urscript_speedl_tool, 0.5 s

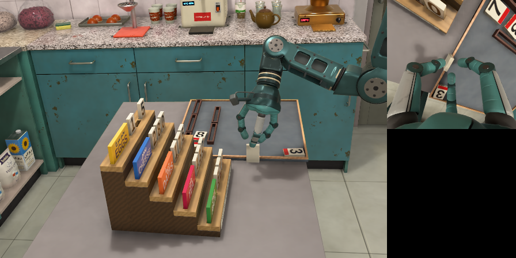R 129 571 1030, -24 97 3, 14 0 99, 30, tips 0 -23 152, 20 12 152, -20 12 152. Base. Camera 644, -3 46 89, 100 6 0

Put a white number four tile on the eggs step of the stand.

speedl(in_tool([-0.009, 0.000, 0.030, 0.00, 0.00, 0.00]), a=5)
rq_move(221)
set_thumb([0.000, 0.009, -0.001])
set_index([-0.009, -0.005, -0.002])
set_middle([0.006, -0.003, -0.002])
set_base([0.000, 0.000, 0.000])
